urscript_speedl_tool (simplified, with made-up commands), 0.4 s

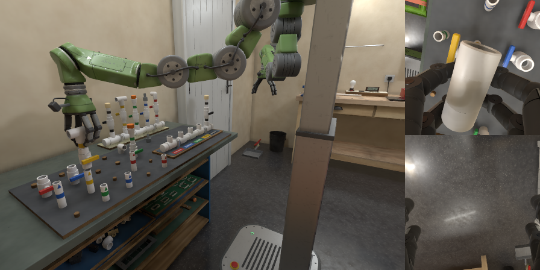R 413 168 1419, 0 100 0, -74 0 67, 126, tips 18 -74 147, 18 74 147, -18 74 147, -18 -74 147. L -384 223 635, 4 100 -6, -95 6 31, 16, tips 18 14 146, 18 -17 146, -18 -7 143, -18 7 143. Base. Camera 417, 0 31 95, 100 2 0

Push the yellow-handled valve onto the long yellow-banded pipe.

right: speedl(in_tool([0.000, -0.002, -0.001, 0.00, 0.00, 0.00]), a=5)
right: rq_move(0)
right: set_thumb([0.000, 0.000, 0.000])
right: set_index([0.000, 0.000, 0.000])
right: set_middle([0.000, 0.000, 0.000])
right: set_ring([0.000, 0.000, 0.000])
left: speedl(in_tool([0.000, 0.005, 0.033, 0.00, 0.00, 0.00]), a=5)
left: rq_move(254)
left: set_thumb([0.000, 0.000, 0.000])
left: set_index([0.000, 0.000, 0.000])
left: set_middle([0.000, 0.000, 0.000])
left: set_ring([0.000, 0.000, 0.000])
set_base([0.000, 0.000, 0.000])
